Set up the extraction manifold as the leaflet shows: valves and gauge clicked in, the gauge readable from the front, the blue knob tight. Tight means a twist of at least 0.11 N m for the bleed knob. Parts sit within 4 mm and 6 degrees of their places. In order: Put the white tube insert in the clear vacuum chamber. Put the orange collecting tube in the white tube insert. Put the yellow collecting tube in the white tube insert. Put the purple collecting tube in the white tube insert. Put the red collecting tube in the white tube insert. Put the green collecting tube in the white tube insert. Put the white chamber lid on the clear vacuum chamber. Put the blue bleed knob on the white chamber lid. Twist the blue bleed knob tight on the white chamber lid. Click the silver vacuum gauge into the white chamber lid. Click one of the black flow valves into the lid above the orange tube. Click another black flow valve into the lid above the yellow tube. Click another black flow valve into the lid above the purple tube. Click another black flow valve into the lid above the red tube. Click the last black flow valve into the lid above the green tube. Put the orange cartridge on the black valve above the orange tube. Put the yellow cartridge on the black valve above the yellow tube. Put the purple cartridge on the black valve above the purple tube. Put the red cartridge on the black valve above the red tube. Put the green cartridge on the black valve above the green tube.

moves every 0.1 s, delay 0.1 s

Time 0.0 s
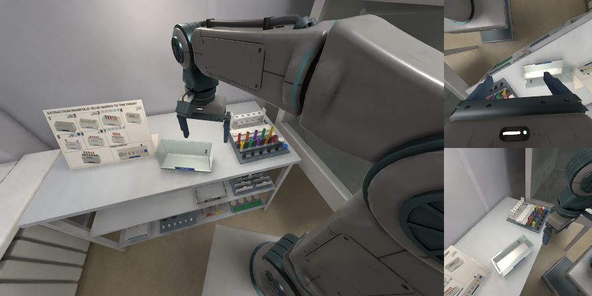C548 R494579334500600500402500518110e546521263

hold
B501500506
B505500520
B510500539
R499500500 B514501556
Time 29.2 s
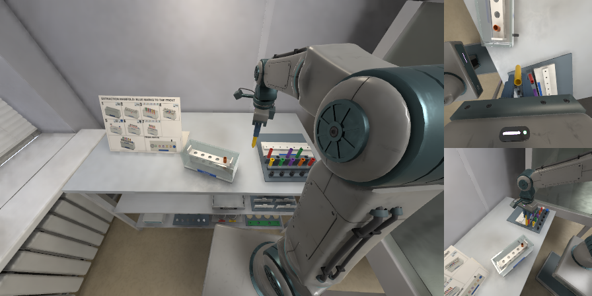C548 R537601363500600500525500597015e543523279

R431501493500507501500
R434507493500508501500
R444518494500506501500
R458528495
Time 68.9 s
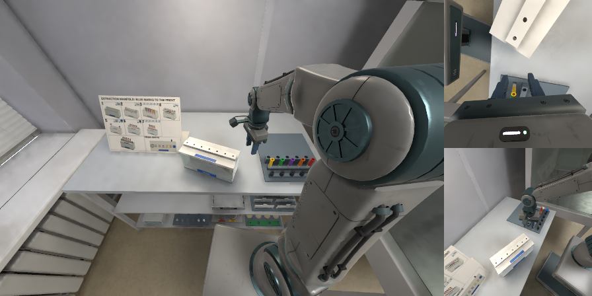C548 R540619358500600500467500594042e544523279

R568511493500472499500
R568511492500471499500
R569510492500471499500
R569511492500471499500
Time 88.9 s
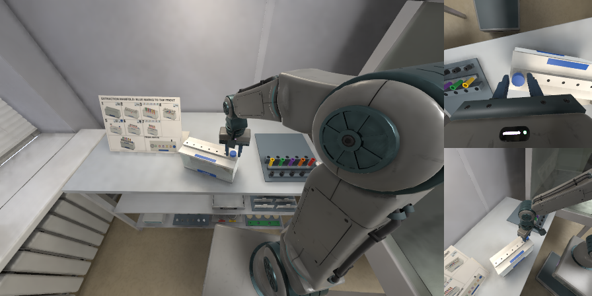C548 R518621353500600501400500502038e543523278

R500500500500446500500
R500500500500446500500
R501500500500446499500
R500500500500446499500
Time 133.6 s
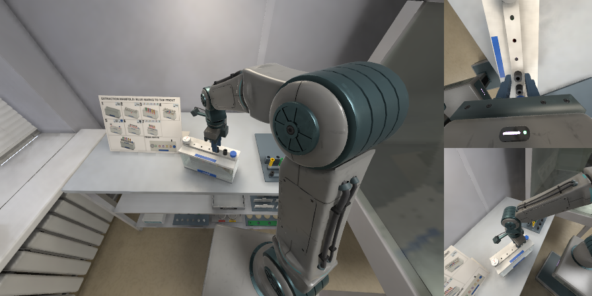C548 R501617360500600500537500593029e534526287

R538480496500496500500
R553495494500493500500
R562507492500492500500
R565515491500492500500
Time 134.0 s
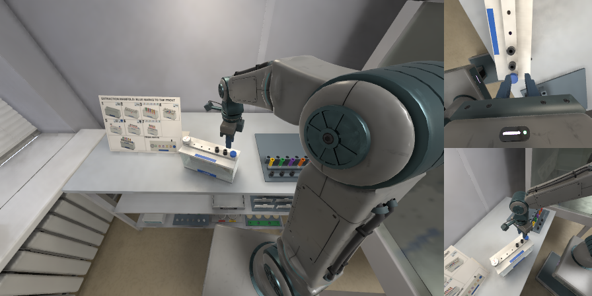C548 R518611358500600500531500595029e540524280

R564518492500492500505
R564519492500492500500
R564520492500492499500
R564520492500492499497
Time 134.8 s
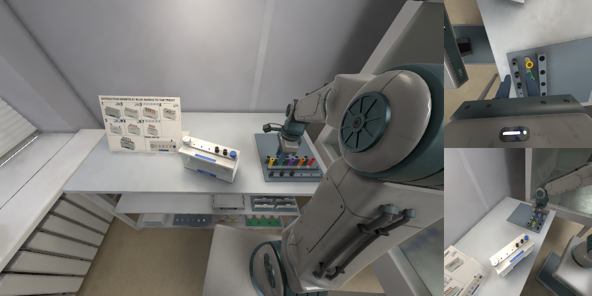C548 R570627351499600500508500600031e550523278

R548520494500493499500
R534517495
R520512497
R508506499
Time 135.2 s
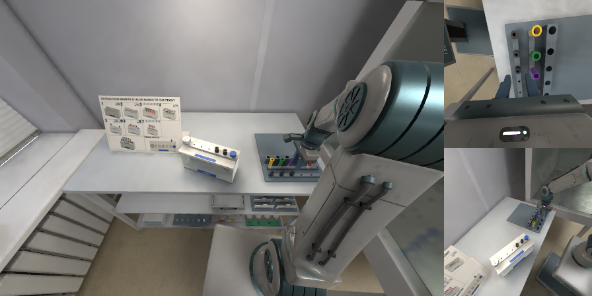C548 R588635348500600500500500600031e554525285

hold
R500500500
hold
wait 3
R500510500
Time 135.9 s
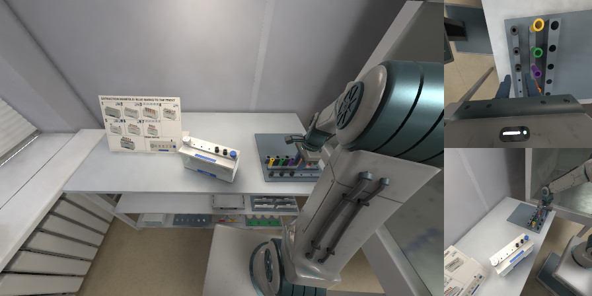C548 R589636348500600500501500600031e554525287

R500521500
R500529500
R500530500
R500526499
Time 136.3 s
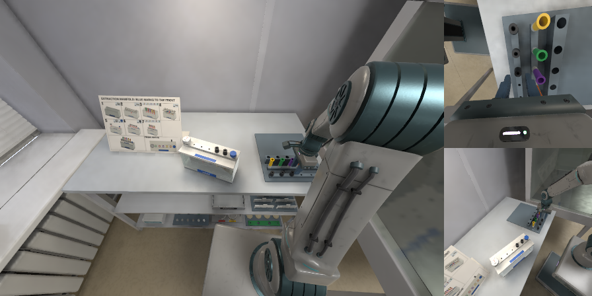C548 R589644348500600500501500600031e555527291

R500520499
R500511500
hold
hold
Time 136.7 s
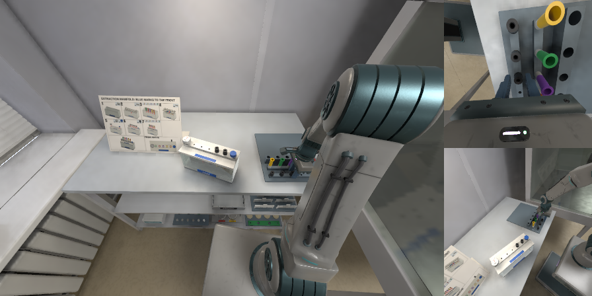C548 R589652348500600500501500600031e556529297

R500499500500499500469
R500500500
hold
hold
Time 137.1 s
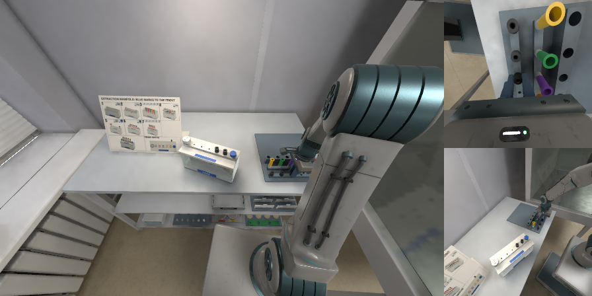C548 R589651348500600500500500600017e556529297

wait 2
R499486500
R497471500
R486459502500501500500
R473457504499502500500
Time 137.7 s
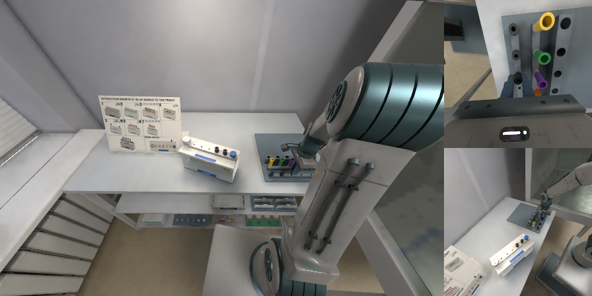C548 R588644348500600500500500600017e555528293

R458460507499504500500
R448464509500507500500
R441470509500508500500
R438473509500507500500
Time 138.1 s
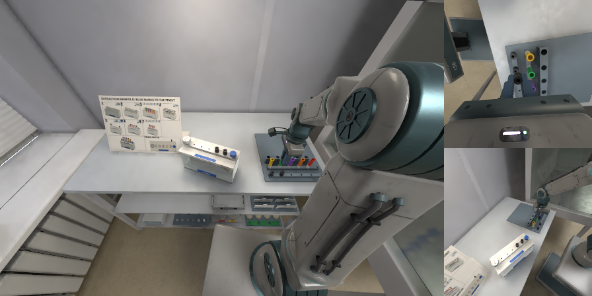C548 R570628351501600500507500600017e550524281

R437475510500507501500
R437475510500507501500
R437476510500507501500
R437476510500507501500
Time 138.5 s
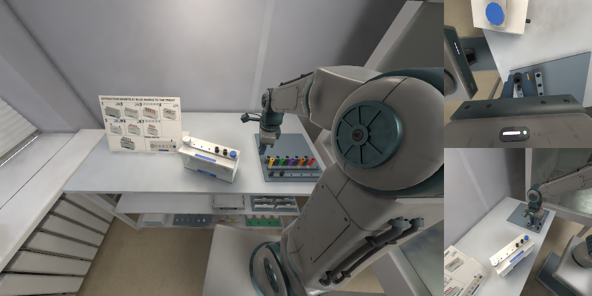C548 R544617355501600500517500599017e547523276

R437476509500507501500
R437476509500507500500
R437477510500507500500
R437479510500508500500
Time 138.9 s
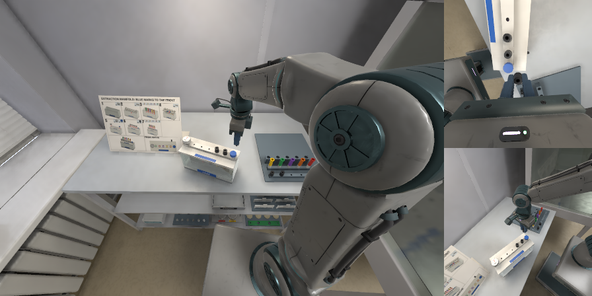C548 R518607359501600500527500596017e542523278

R440488509500507501500
R446500508500506501500
R464519505500504501500
R481533503
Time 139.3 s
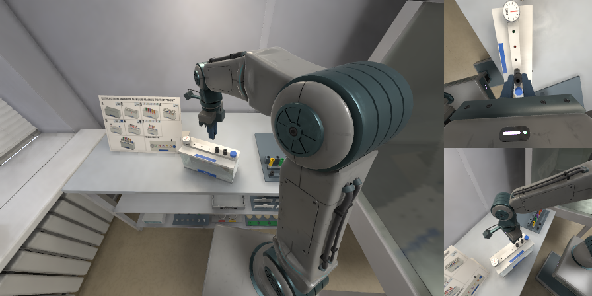C548 R495604363500600500536500593017e535526286

R494534501
R499525500
R501514499
hold
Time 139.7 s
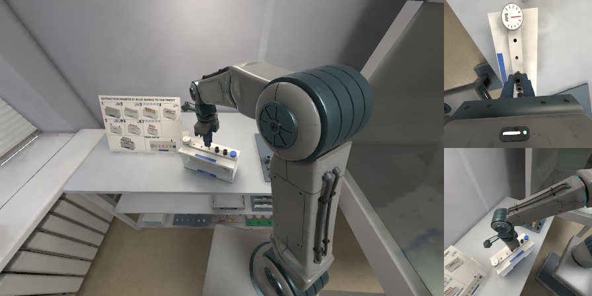C548 R492616363500600500537500593017e531528291

hold
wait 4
R500501500
R500503501
R500505501
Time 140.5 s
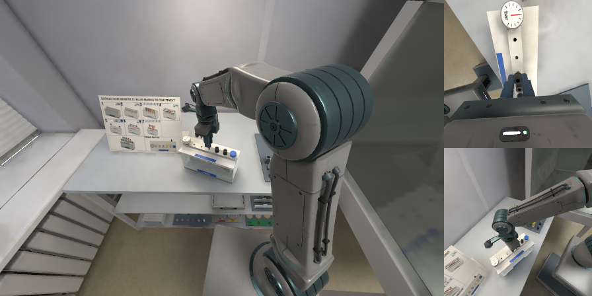C548 R492616363500600500537500593017e531528291

R500505500
R500505500
R500505500
R500506500
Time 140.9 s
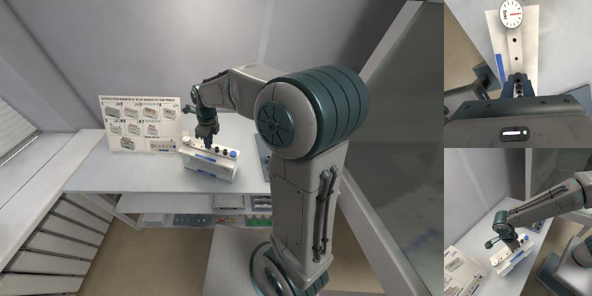C548 R492618364500600500537500593017e531528292

R500507500
R500507500
R500507500
R500508500
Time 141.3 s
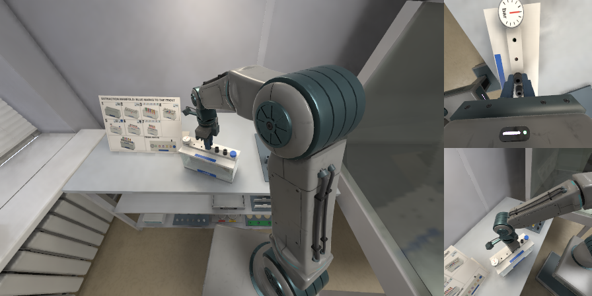C548 R492620364500600500537500593017e530529292

R500509500
hold
R500503500
R500501500
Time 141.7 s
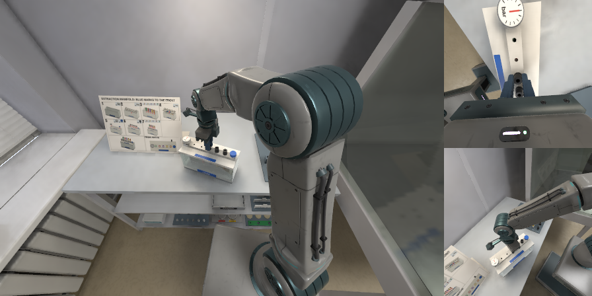C548 R492621364500600500537500593017e530529293

hold
hold
R500501500500500500515
R500501500500500500512
hold
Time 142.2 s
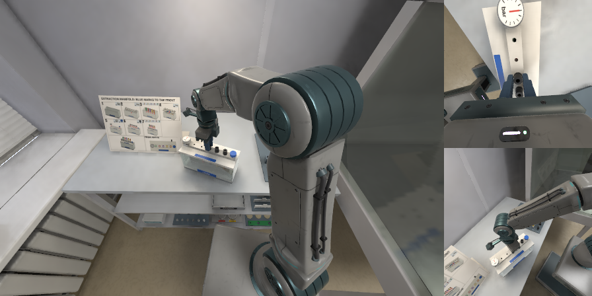C548 R492621364500600500537500593032e530529293

hold
R500495500
R501483500
R507472499
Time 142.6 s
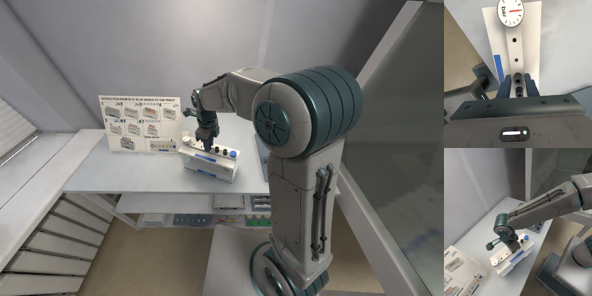C548 R492621363500600500537500593029e530529292

R522470496500499500500
R539477494500496500500
R554491491500493500500
R562503489500491499500
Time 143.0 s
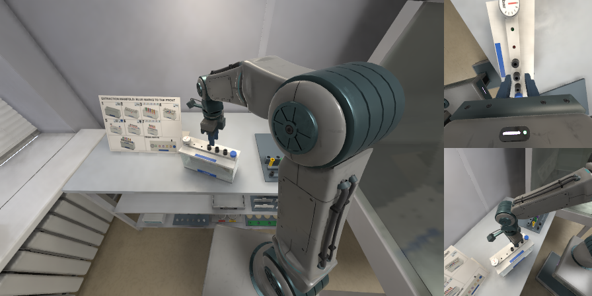C548 R500610362500600500535500594029e535526286

R566510489500491499500
R566513489500491500505
R565515489500492500500
R565515488500492499500
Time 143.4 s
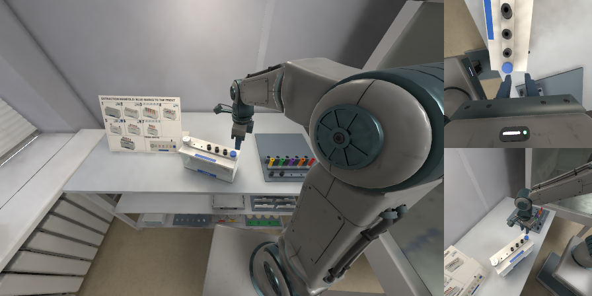C548 R526613358500600500522500597031e543523278

R565514488499492499497
R565515489499491500500
R564518490500491500500
R560522489500491499500
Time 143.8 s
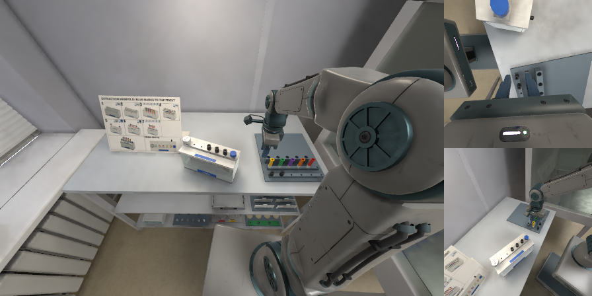C548 R553620353500600500511500599031e548522275

R552527490500493499500
R540530493500496499500
R523528497500498499500
R510520498
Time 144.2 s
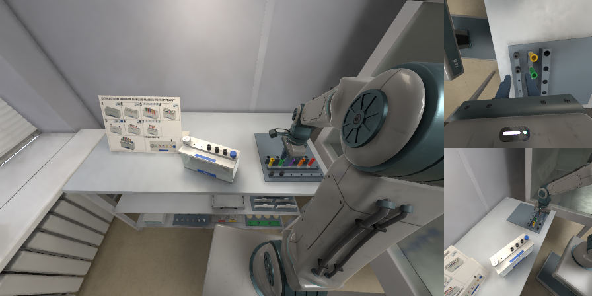C548 R574630349500600500501500600031e551523280

R502510499
hold
hold
hold
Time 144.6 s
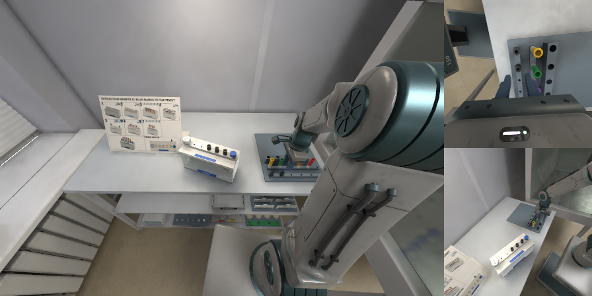C548 R577636348501600500500500600031e552524283

hold
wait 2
R500510500
R500520500500500501500
R500529500e498506521
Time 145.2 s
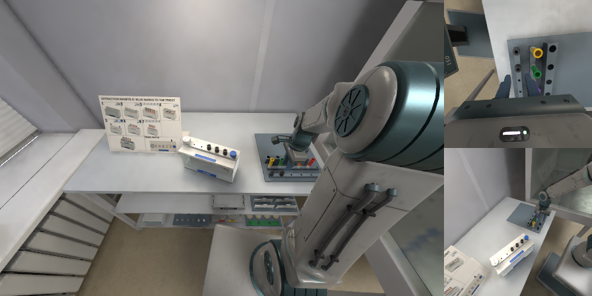C548 R577637348501600500500500600031e552524284

R500530500
R500526499
R501519500
R501511500
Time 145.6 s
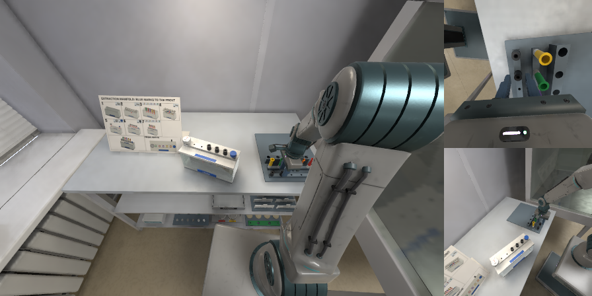C548 R577648348500600500500500600031e551527293

hold
hold
R500499499500500500469
hold
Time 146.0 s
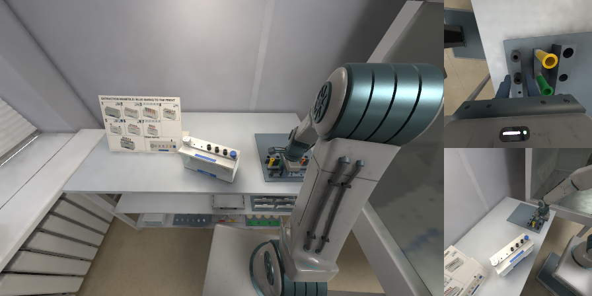C548 R577651348500600500500500600031e552528295

R500500500
hold
hold
hold
R500485500
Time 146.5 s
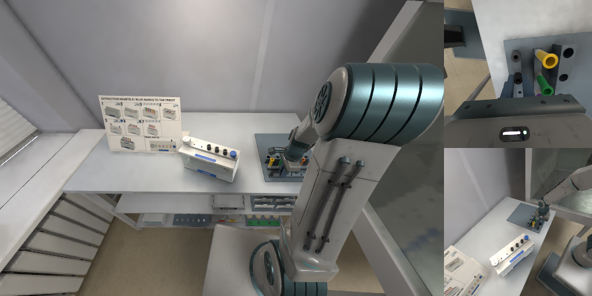C548 R577651348500600500500500600017e552528295

R499469500
R496454501
R490449502
R475452506500502500500
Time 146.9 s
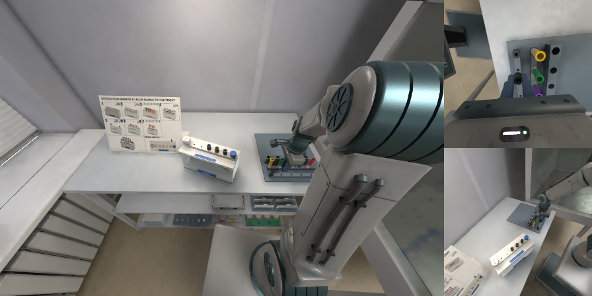C548 R576638349500600500500500600017e551525287

R458458508500505500500
R445466511500507500500
R438472512500508500500
R436477513500508500500
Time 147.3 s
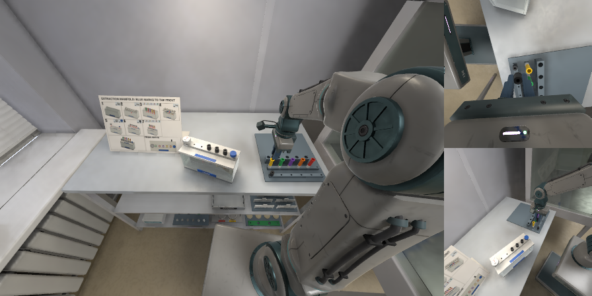C548 R558621352500600500508500600017e549522275

R435478513500507501500
R434479513500507501500
R434479513500507501500
R434479513500508500500
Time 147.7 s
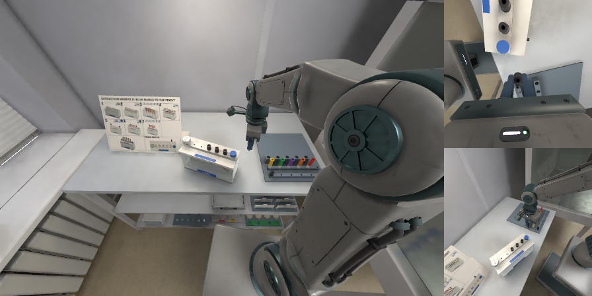C548 R531612357500600500518500598017e545523276

R434480513500508501500
R434480512500508501500
R435482512500508501500
R437491512500507500500
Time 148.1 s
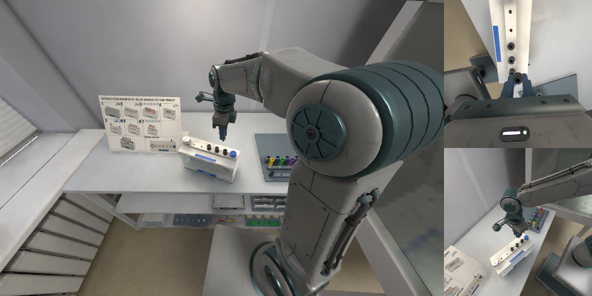C548 R504603363500600500529500596017e538525283

R443503511500507500500
R461521508
R480534504
R494535502
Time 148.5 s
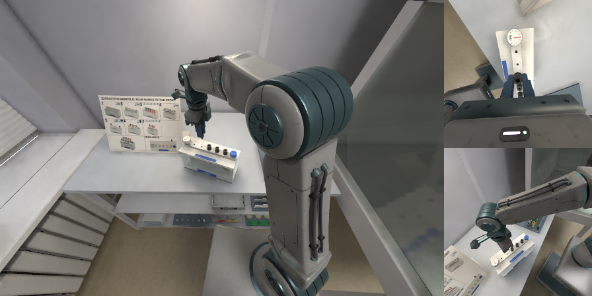C548 R484607367501600500537500593017e528529293

R499527500
R500515500
hold
hold
